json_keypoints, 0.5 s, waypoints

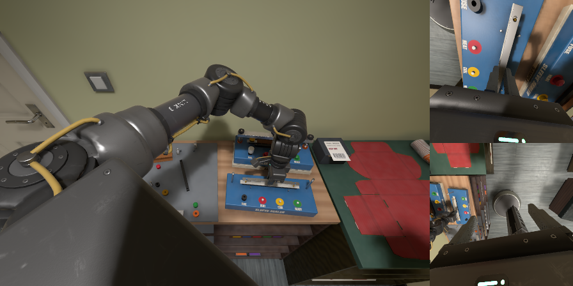R 370 -290 1365, 0 0 -100, -61 -79 0, 110. L 546 124 943, 0 0 -100, 83 56 0, 13. Head 40 49. Camera 111 49 1601, 51 42 -75, 64 -77 0
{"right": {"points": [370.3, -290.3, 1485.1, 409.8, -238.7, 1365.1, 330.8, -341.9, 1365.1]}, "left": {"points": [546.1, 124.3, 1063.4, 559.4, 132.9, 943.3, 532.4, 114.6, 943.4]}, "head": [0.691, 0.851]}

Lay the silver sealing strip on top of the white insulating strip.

{"right": {"points": [370.2, -289.1, 1485.0, 409.7, -237.6, 1365.0, 330.7, -340.8, 1365.1]}, "left": {"points": [546.0, 124.3, 1051.4, 557.6, 131.8, 931.3, 534.2, 115.9, 931.4]}}
